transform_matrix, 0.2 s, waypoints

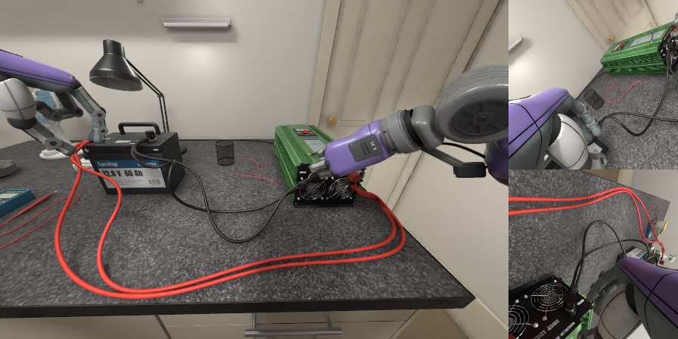R 554 -180 177, 88 -7 -47, -15 91 -40, 39, tips 15 20 124, 24 74 125, 6 74 125, -10 41 65. L 456 272 263, 20 0 -98, -89 42 -18, 24, tips 15 -28 124, 24 -66 125, 6 -67 126, -10 -40 66. Base. Head 0 29. Camera 201 0 350, 88 0 -48, 0 -100 0
right matrix: -0.456 -0.145 0.878 0.554 -0.417 0.907 -0.066 -0.180 -0.787 -0.396 -0.473 0.177; gripper: 0.039; thumb: 0.015 0.020 0.124; index: 0.024 0.074 0.125; middle: 0.006 0.074 0.125; ring: -0.010 0.041 0.065
left matrix: -0.413 -0.888 0.202 0.456 -0.907 0.422 0.000 0.272 -0.085 -0.183 -0.979 0.263; gripper: 0.024; thumb: 0.015 -0.028 0.124; index: 0.024 -0.066 0.125; middle: 0.006 -0.067 0.126; ring: -0.010 -0.040 0.066
base: 0.000 0.000 0.000
head: 0.000 0.498

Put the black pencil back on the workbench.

right matrix: -0.665 0.052 0.745 0.574 -0.010 0.997 -0.079 -0.190 -0.747 -0.060 -0.663 0.192; index: 0.024 0.073 0.125; middle: 0.007 0.074 0.125; ring: -0.010 0.041 0.066
left matrix: -0.406 -0.890 0.205 0.457 -0.910 0.415 0.002 0.272 -0.087 -0.186 -0.979 0.263; thumb: 0.016 -0.028 0.124; index: 0.024 -0.067 0.126; middle: 0.006 -0.067 0.125; ring: -0.010 -0.040 0.065
